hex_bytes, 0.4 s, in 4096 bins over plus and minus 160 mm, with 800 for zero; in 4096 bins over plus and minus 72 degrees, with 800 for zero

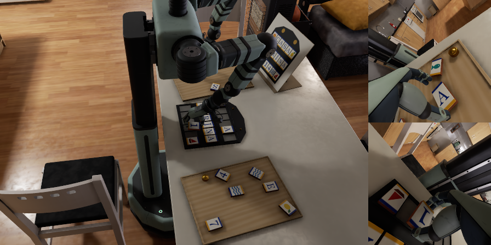R 49 1113 1034, -6 99 8, -100 -6 1, 51, tips 14 7 105, 20 70 105, 5 71 105, -8 36 47. L 76 1121 1481, -1 100 0, 76 1 65, 67, tips 13 0 105, 19 -79 105, 5 -79 106, -8 -34 55. Base. Camera 1170, 0 73 69, 100 0 0

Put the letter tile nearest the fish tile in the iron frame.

5359058C77E880172B8C28008008008008008008008008008008008008008008008008008002C3800800800800800800800800800800800800800800800
